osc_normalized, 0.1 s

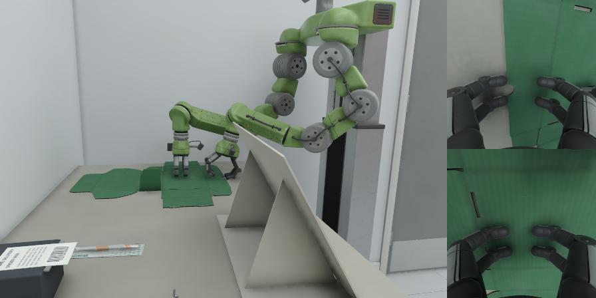R 563 -65 -3, 3 0 -100, 0 100 0, 32, tips 18 -25 127, 18 23 127, -18 23 128, -18 -23 128. L 415 -2 6, 27 0 -96, 96 0 27, 43, tips 18 30 130, 18 -29 131, -18 -29 131, -18 30 130. Base. Camera 605 1213 364, -16 -97 -20, -99 16 1

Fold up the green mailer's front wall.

[-0.003, 0.000, -0.002, 0.000, 0.000, 0.000, 0.39, 0.000, 0.000, 0.000, 0.000, 0.000, 0.000, 0.000, 0.000, 0.000, 0.000, 0.000, 0.000, 0.021, 0.000, 0.000, 0.000, 0.000, 0.000, 0.31, 0.000, 0.000, 0.000, 0.000, 0.000, 0.000, 0.000, 0.000, 0.000, 0.000, 0.000, 0.000, 0.000, 0.000, 0.000]
